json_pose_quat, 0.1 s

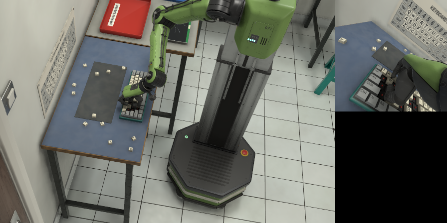R 247 -457 31, -1 0 -100, 14 -99 -1, 10, tips 18 29 106, 18 65 108, 6 43 74, -10 40 66. Base. Camera 1375 -138 1517, -61 -8 -79, -26 96 10
{"arm": {"position": [0.247, -0.457, 0.031], "rotation": [0.002, -0.998, -0.070, 0.003], "gripper": 0.010, "thumb": [0.018, 0.029, 0.106], "index": [0.018, 0.065, 0.108], "middle": [0.006, 0.043, 0.074], "ring": [-0.010, 0.040, 0.066]}, "base": [0.000, 0.000, 0.000]}

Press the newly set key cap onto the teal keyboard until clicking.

{"arm": {"position": [0.243, -0.445, 0.030], "rotation": [0.012, -0.997, -0.070, 0.005], "index": [0.018, 0.064, 0.108], "ring": [-0.010, 0.040, 0.065]}}
